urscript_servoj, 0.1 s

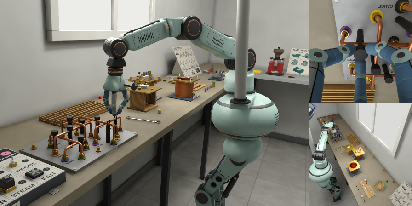R joints -60 59 48 -5 71 2, 330 592 959, 0 -1 -100, 50 87 -1, 17, tips 0 -16 146, 15 8 147, -15 8 146. Torso joints 304. Base. Camera -293 1450 1306, 44 -85 -28, -88 -47 5
servoj([-1.0529, 1.0360, 0.8317, -0.0949, 1.2309, 0.0348])
rq_move(224)
set_thumb([0.000, -0.016, 0.146])
set_index([0.015, 0.008, 0.147])
set_middle([-0.015, 0.008, 0.146])
set_torso([0.304])
set_base([0.000, 0.000, 0.0000])

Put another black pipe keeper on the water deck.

servoj([-1.0523, 1.0342, 0.8345, -0.0945, 1.2287, 0.0340])
rq_move(250)
set_thumb([0.000, -0.010, 0.144])
set_index([0.007, 0.004, 0.143])
set_middle([-0.009, 0.005, 0.144])
